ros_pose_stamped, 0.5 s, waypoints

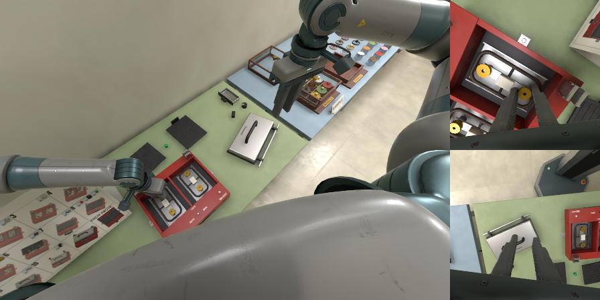R 407 -300 379, 0 0 -100, -19 98 1, 30. L 381 181 53, -1 0 -100, 44 90 0, 29. Base. Camera 118 -22 780, 46 -16 -87, -32 -95 0
right_pose: {position: {x: 0.4072, y: -0.3000, z: 0.3795}, orientation: {x: 0.094, y: -0.996, z: -0.002, w: 0.001}}
right_gripper: {position: 0.0304}
left_pose: {position: {x: 0.3812, y: 0.1810, z: 0.0533}, orientation: {x: -0.226, y: -0.974, z: 0.002, w: 0.002}}
left_gripper: {position: 0.0295}
base: {forward: 0.0000, left: 0.0000, turn_left: 0.000}

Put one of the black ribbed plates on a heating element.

right_pose: {position: {x: 0.4071, y: -0.3002, z: 0.3795}, orientation: {x: 0.094, y: -0.996, z: -0.003, w: 0.001}}
left_pose: {position: {x: 0.3856, y: 0.1835, z: 0.0920}, orientation: {x: -0.219, y: -0.976, z: 0.004, w: 0.005}}
base: {forward: 0.0000, left: 0.0001, turn_left: -0.001}
